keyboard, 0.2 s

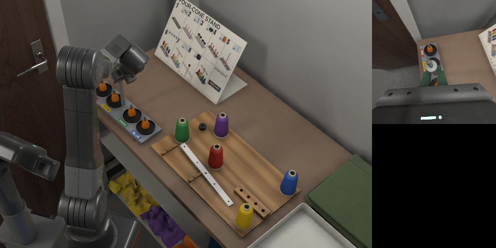R -224 1280 1315, -33 81 48, 82 0 57, 14. Base. Camera 1469, 1 76 65, 100 -1 0

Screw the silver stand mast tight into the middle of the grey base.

> f10 x14
